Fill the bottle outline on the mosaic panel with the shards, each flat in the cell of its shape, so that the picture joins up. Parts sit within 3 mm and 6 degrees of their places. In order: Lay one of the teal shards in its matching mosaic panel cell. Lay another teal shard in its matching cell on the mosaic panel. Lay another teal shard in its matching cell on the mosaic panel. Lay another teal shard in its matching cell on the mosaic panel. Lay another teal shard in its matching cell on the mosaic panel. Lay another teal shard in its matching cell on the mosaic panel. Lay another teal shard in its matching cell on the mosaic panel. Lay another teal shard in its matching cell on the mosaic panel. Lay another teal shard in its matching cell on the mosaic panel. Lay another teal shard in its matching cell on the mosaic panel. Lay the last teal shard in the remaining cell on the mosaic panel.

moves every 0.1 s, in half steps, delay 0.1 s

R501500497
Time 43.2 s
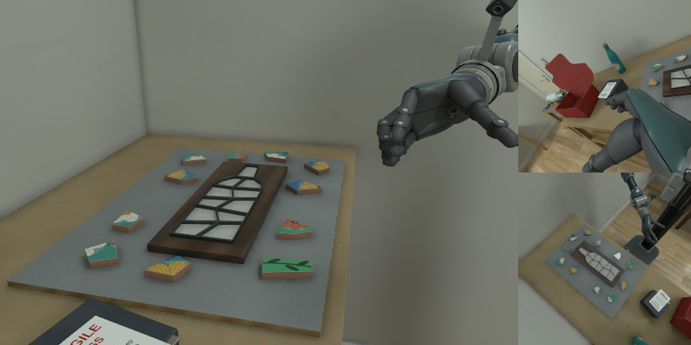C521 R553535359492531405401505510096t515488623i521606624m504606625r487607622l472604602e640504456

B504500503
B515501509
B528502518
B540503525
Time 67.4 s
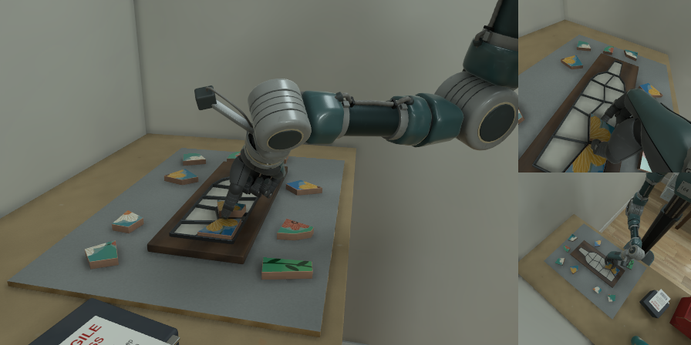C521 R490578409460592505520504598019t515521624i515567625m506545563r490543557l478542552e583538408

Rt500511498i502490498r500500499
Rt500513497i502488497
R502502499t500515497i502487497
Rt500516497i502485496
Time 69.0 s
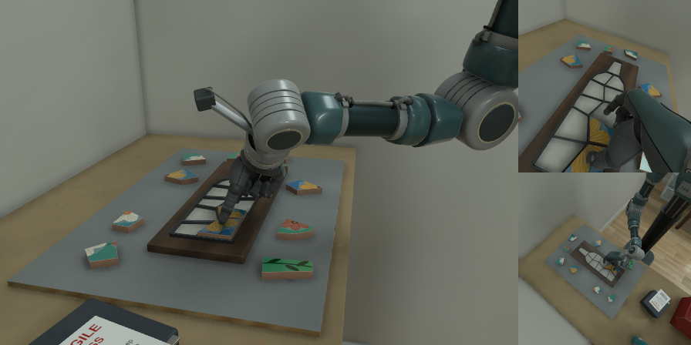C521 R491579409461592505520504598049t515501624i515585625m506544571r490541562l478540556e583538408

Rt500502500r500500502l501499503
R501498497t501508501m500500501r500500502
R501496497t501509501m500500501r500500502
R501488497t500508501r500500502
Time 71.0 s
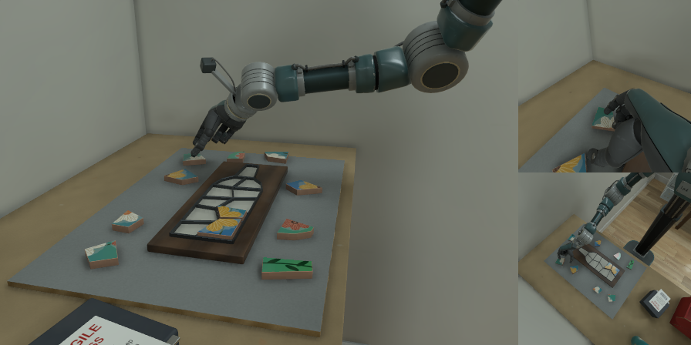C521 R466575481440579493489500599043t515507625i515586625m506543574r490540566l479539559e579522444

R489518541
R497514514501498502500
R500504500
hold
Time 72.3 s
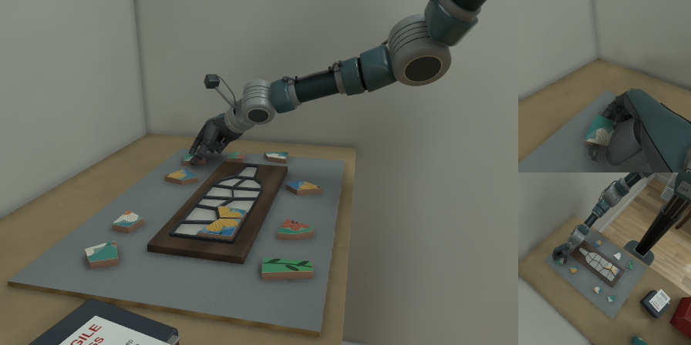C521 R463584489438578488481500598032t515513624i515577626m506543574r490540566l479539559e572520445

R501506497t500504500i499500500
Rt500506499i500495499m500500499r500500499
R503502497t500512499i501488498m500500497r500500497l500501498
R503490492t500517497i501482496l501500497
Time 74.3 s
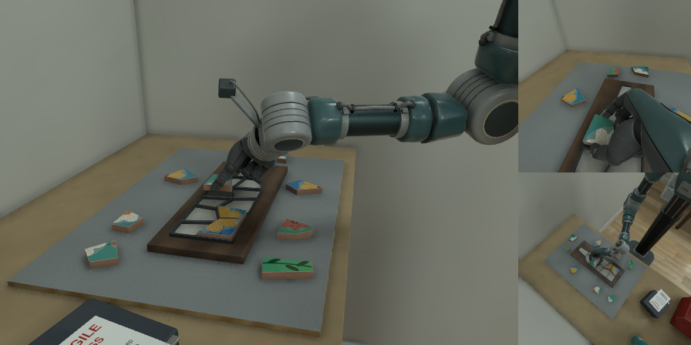C521 R485577434439578514522500598029t515516624i515574625m506545563r490543556l478542551e590538414

hold
hold
hold
R499496498
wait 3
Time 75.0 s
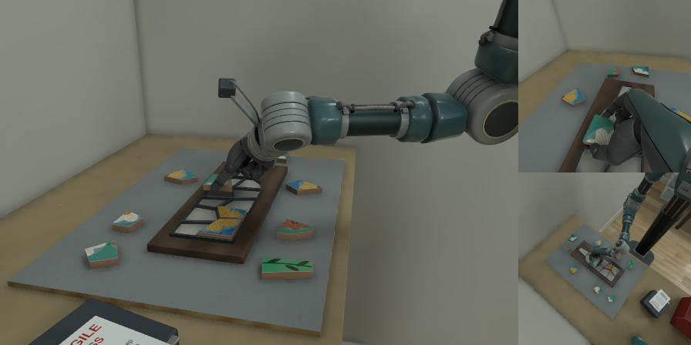C521 R484577434439578514522500598029t515516624i515574625m506545563r490543556l478542551e590538414

R503506501501506508500
R503514503499510513500
R503516501500506511500
R502512499
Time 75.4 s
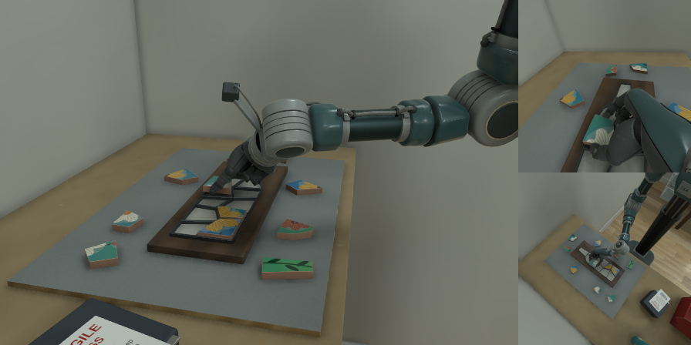C521 R484579434435574516526502597029t515516624i515574625m506545563r490543556l478542551e591538413

R501506497
R501504497
hold
hold
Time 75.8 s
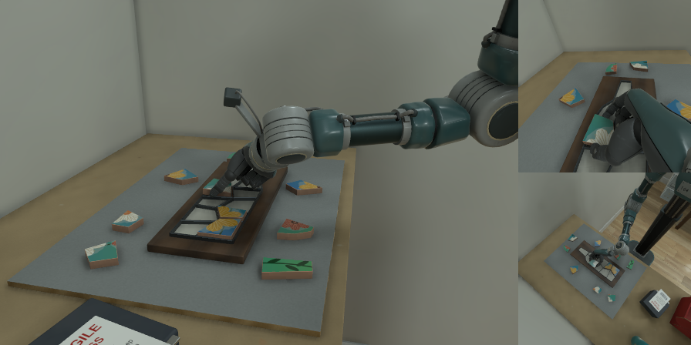C521 R484580434434573517526501597029t515516624i515574625m506545563r490543556l478542551e591538412

Rt501514498i502487498
R502500499t500505500i500495500
R502498499500502500500t500499500i500501500
Rt500499500
Rt500499500i500502500
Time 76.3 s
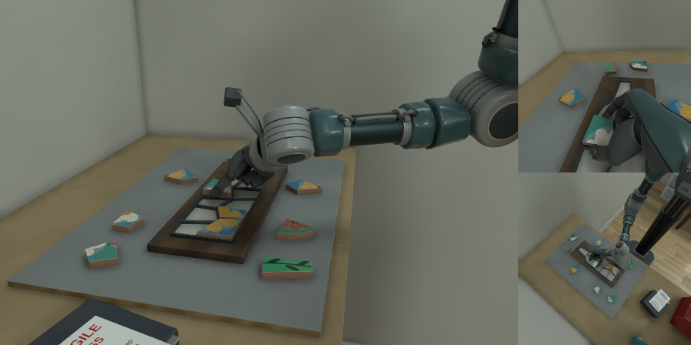C521 R484580434434573517526502596032t514514624i515575625m506545563r490543556l478542551e591538412

Rt500498500i500503500
Rt501495500i500507500m500499502r500499501l500499501
Rm500499505r500499502
Rt501498500m500500506r500498506l500499504
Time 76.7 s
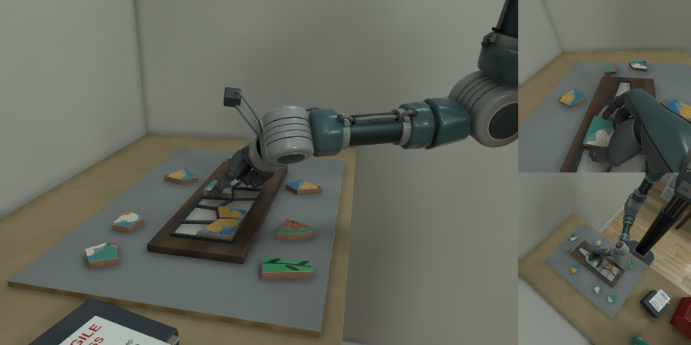C521 R484580435434573517527502596037t515510624i515580625m506545564r490543556l478541551e591538412

Rt500501500i500502500m500500506r500499504
Rm500500506r500499507l501499506
Rm500499505r500499505
R501496497r500499503l501499504
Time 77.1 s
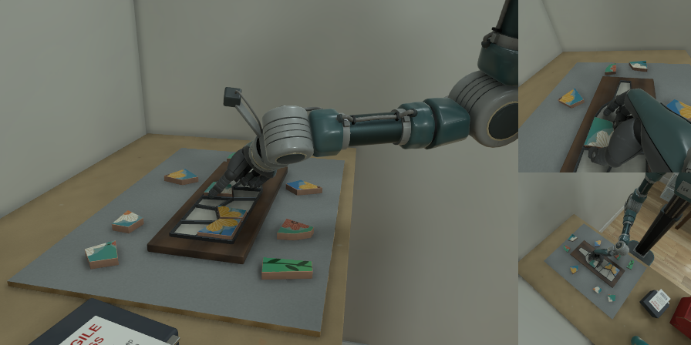C521 R484580434434573517527502596039t515510624i515583625m506544573r490541564l479539558e591538412

R501488497r500500502
R503480497r500500501
R508476492499500498500
R514474486500500494500
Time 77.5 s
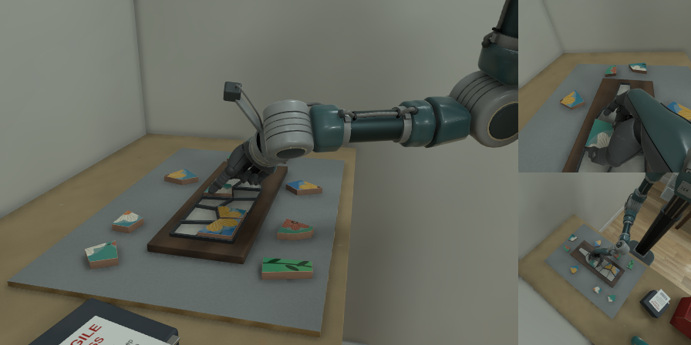C521 R485577434435574517526502596038t515510624i515583625m506543574r490540566l479539560e591538412

R530474468497504486500e504500500
R548476448495506478500e502498506
R562482431493506473500e505502491
R571490421491508467500e509506468
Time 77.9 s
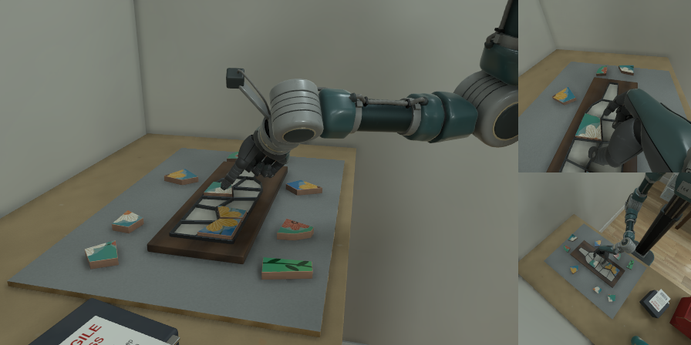C521 R492572426444581516529501596038t515510624i515583625m506543574r490540566l479539560e592538412

R576498417490508465500e509508453
R576506417490508465500
R569514426490508470500e512506439
R557518440491508473500
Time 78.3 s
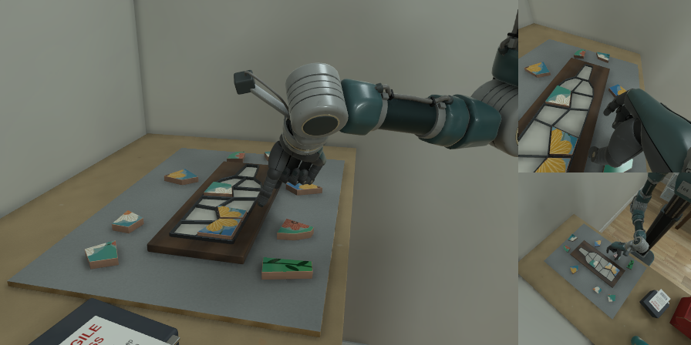C521 R509573410466593512535500594038t515510624i515583625m506543574r490540566l479539560e595540404

R539522458494506481500
R522522476497502488500
R510514487
R504504494
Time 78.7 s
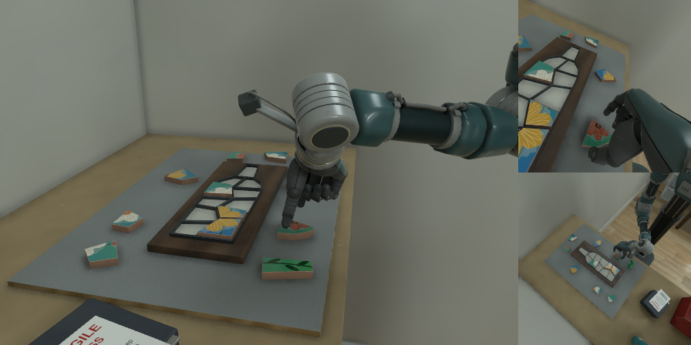C521 R516578402478597510538499593038t515510624i515583625m506543574r490540566l479539560e597540396

hold
hold
R499516498t500502500i500497500
R499530498t500504500i500495500
R501526497t500504500i500495500
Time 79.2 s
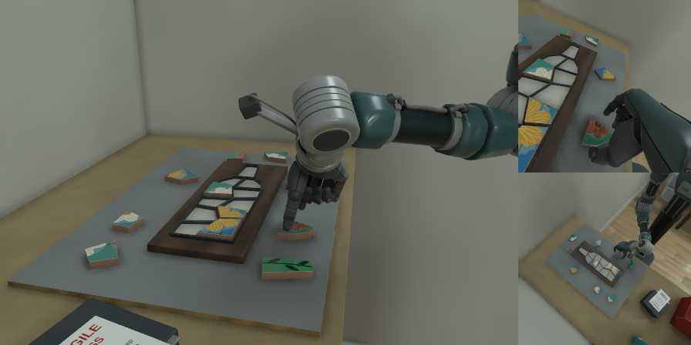C521 R516580402478597510538499593037t515511624i515582625m506543574r490540566l479539560e597540395

R501514497t500504500i500495500
R501510497t500504500i500495500
R501510497t500504500i500495500
R501508497t500504500i500495500
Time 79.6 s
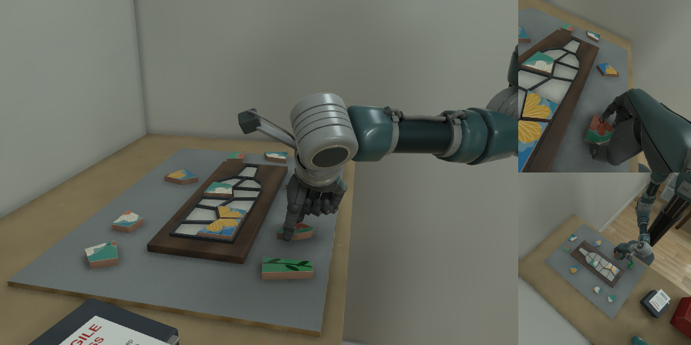C521 R516584402478597510538499593028t515516624i515575625m506543574r490540566l479539560e597540395

R501506497t500504500i500495500
Rt500500499i500499500
R502500499t500506499i500494499m500500499r500500499l500500499
R500486504500494500500t501513498i502487497m500500497r500500497l500500498
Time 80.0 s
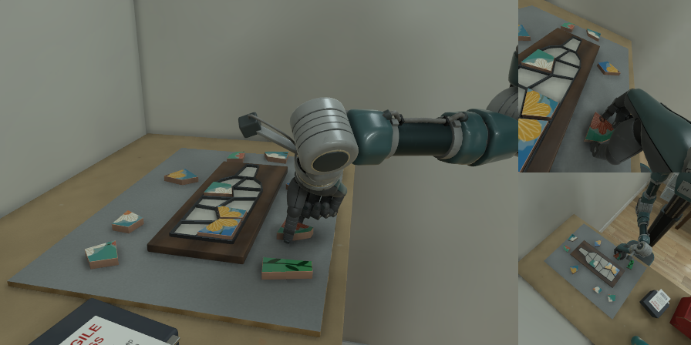C521 R516584402477597510538500593025t515518624i515573626m506543574r490540566l479539560e597540395

R496468510500484500500t501515498i502486497l501500497
R490460528500466500500t501509499i501492498m500500497r500500497e514496559
R482462544500446500500t500506499i500494499m500500497r500500497l501501497e522492590
R477468559501432502500t500508499i500492499m500500497r500500497e529482613
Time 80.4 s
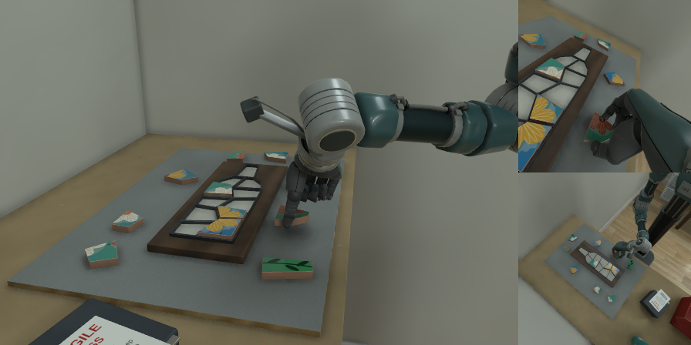C521 R515578406477597505521500598023t515519624i516572625m506544570r490540562l479539557e599540401

R473476565501424502500t501510498i501490498m500500497r500500497l500500498e535468626
R471482566500420500500t501508499i501491498m500500497r500500497l500500498e533454633
R470486564500420500500t501510499i501490498m500500497l500500498e528440636
R470490564501420502500t501512498i502488497m500500497r500501498l500501498e523426633
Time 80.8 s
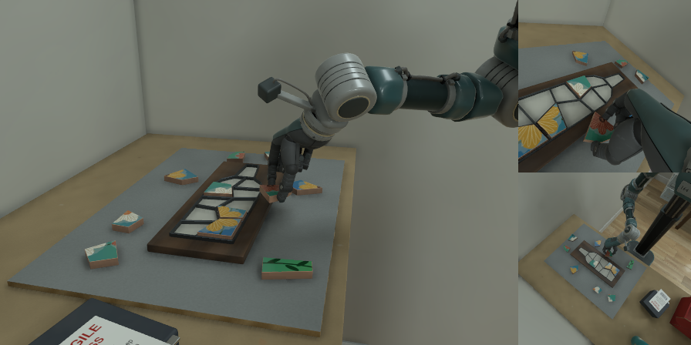C521 R508574421479597490459500591024t515519624i515571625m506544566r490540559l479540553e606531433

R468494565499420503500t501514497i502487497e512412629
R468500565498418501500t501516497i502485497m500501498r499501499l500501499e499402619
R468502565498420501500r499501499l500501499e483400606
R471504560499428503500t501516497i502484496m500501499e471406588
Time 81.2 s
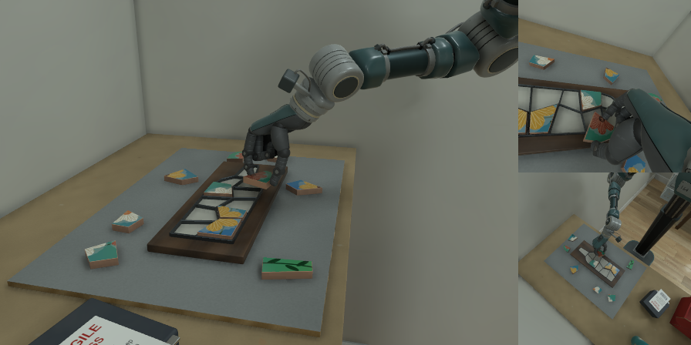C521 R501574434488597479415501552023t515519624i516571625m506544563r490541557l479541552e606512458

R475506554499436503500r500501499l500501499e460418566
R480510541499454503500
R485510528501472502500
R496508510501486502500
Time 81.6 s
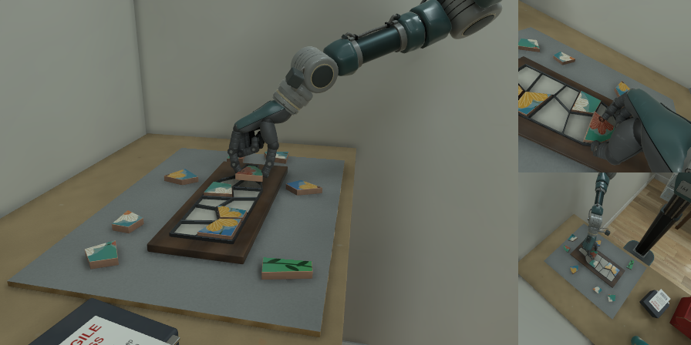C521 R497576443495597476402500521023t515519624i516571625m506545563r490542556l478542551e600501467

R500502504t501513498i501487497r500501499
Rt501508499i500493499
R501498497500500500500t501506499i500494499r500501500
hold
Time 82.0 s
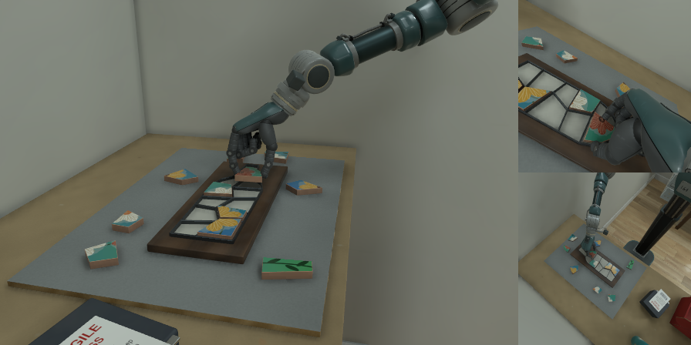C521 R497577444495597476401499517024t515519624i515571625m506545563r490543556l478542551e598499468

Rl500500501
R501500497t500507499m500500501
R499504498503500497500
R499510498505500496500
R499512498
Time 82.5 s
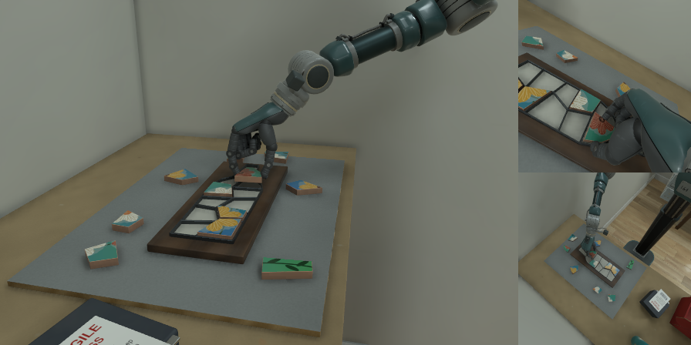C521 R497577444496597477401500517024t515519624i515571625m506545564r490543556l478542551e598499468

R500512496
R502508495
R503504497
hold
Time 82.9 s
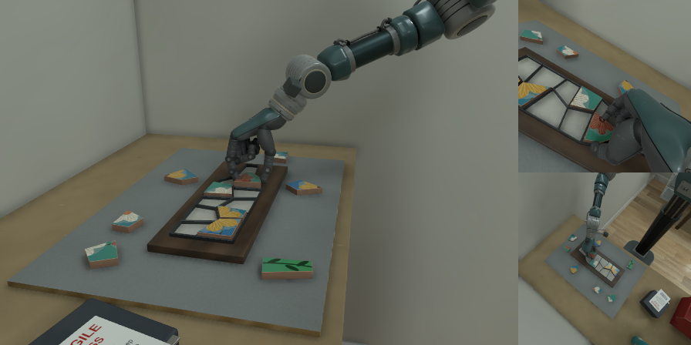C521 R497580444497597478401501517024t515519624i515571625m506545564r490543556l478542551e597501467

hold
hold
hold
Rt500503500i500497500
Rt500501500i500499500
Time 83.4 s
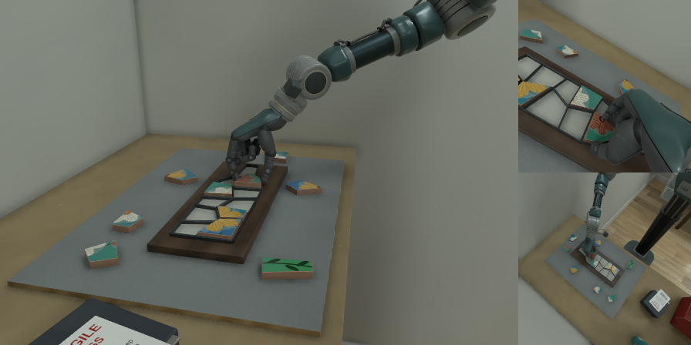C521 R497580444497597478401501517025t515519624i515571625m506545564r490543556l478542551e597501467

Rt500499500i500501500
Rt500498500i500502500
Rt500498500i500502500
Rt500497500i500503500
